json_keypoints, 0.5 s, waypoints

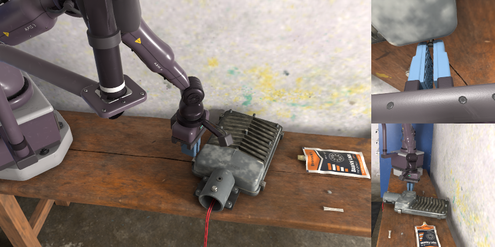R 319 -320 57, 0 0 -100, -92 -39 0, 6. Camera -66 -794 695, 46 58 -67, 79 -61 0
{"arm": {"points": [319.0, -319.9, 176.7, 330.8, -314.5, 56.7, 306.8, -324.8, 56.7]}}

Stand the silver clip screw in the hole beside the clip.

{"arm": {"points": [318.9, -319.9, 164.7, 330.4, -314.7, 44.7, 307.1, -324.7, 44.7]}}
